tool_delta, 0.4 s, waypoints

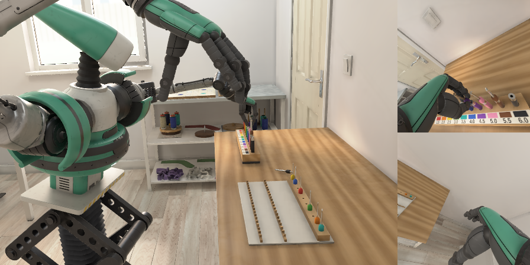R -1 88 507, 0 100 0, 97 0 -23, 96, tips 15 -12 123, 21 106 124, 4 106 125, -13 107 122, -28 104 102. L 192 383 1436, 8 100 2, -94 8 -32, 3, tips 16 -37 124, 25 -55 126, 7 -56 125, -10 -43 56, -22 -42 51. Base. Camera 522, -1 28 96, 100 5 0

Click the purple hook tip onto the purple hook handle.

R500500500 L501499502499499501497t502485495i498509497m499508496r500500500l500500500 B500500500
